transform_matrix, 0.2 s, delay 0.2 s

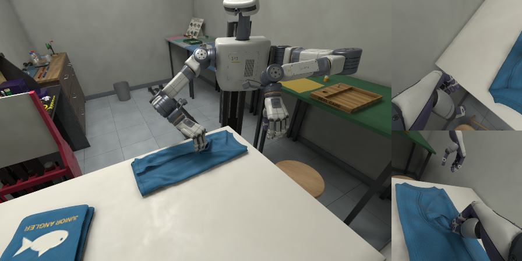R 579 -230 846, 11 21 -97, 44 87 24, 0, tips 15 42 126, 22 49 125, 2 50 127, -13 47 122, -28 49 110. L 561 44 903, 0 0 -100, -100 -8 0, 42, tips 15 -18 124, 21 -75 126, 4 -76 125, -12 -76 122, -27 -78 109. Base. Camera 1184 -205 1362, -81 -6 -58, -4 100 -5
right matrix: -0.893 0.437 0.107 0.579 0.450 0.868 0.210 -0.230 -0.001 0.236 -0.972 0.846; gripper: 0.000; thumb: 0.015 0.042 0.126; index: 0.022 0.049 0.125; middle: 0.002 0.050 0.127; ring: -0.013 0.047 0.122; little: -0.028 0.049 0.110
left matrix: 0.075 -0.997 0.001 0.561 -0.997 -0.075 -0.001 0.044 0.001 -0.001 -1.000 0.903; gripper: 0.042; thumb: 0.015 -0.018 0.124; index: 0.021 -0.075 0.126; middle: 0.004 -0.076 0.125; ring: -0.012 -0.076 0.122; little: -0.027 -0.078 0.109
base: 0.000 0.000 0.000

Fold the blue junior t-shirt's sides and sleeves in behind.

right matrix: -0.893 0.396 0.214 0.579 0.450 0.791 0.415 -0.230 -0.005 0.467 -0.884 0.838; thumb: 0.016 0.064 0.117; index: 0.020 0.037 0.121; middle: 0.004 0.042 0.123; little: -0.028 0.049 0.109
left matrix: 0.077 -0.997 -0.001 0.561 -0.997 -0.077 0.000 0.044 0.000 0.001 -1.000 0.903; thumb: 0.015 -0.019 0.124; index: 0.021 -0.075 0.125; ring: -0.013 -0.076 0.122
